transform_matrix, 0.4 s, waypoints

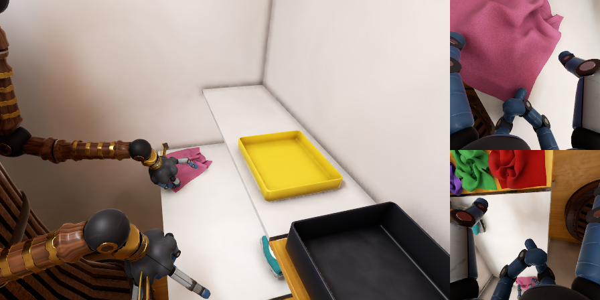R 411 -284 936, 40 7 -92, -53 83 -17, 101, tips 0 -108 178, 153 0 150, 0 12 179, 26 0 114. L 512 182 817, 47 16 -87, 82 28 50, 89, tips 0 101 179, 139 0 161, 1 -7 176, 26 0 113. Camera 395 -660 1615, 30 75 -59, 94 -35 3
right matrix: -0.752 -0.527 0.397 0.411 -0.549 0.833 0.066 -0.284 -0.365 -0.169 -0.916 0.936; gripper: 0.101; thumb: 0.000 -0.108 0.178; index: 0.153 0.000 0.150; middle: 0.000 0.012 0.179; ring: 0.026 0.000 0.114
left matrix: -0.324 0.820 0.472 0.512 0.946 0.281 0.161 0.182 0.000 0.499 -0.867 0.817; gripper: 0.089; thumb: 0.000 0.101 0.179; index: 0.139 0.000 0.161; middle: 0.001 -0.007 0.176; ring: 0.026 0.000 0.113

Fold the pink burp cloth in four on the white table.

right matrix: -0.754 -0.525 0.395 0.411 -0.548 0.834 0.064 -0.284 -0.363 -0.168 -0.916 0.936; gripper: 0.100; index: 0.153 0.000 0.149; ring: 0.025 0.000 0.114
left matrix: -0.332 0.818 0.470 0.517 0.943 0.288 0.165 0.154 -0.001 0.498 -0.867 0.816; gripper: 0.093; index: 0.140 0.000 0.160; middle: 0.000 -0.012 0.179; ring: 0.025 0.000 0.113
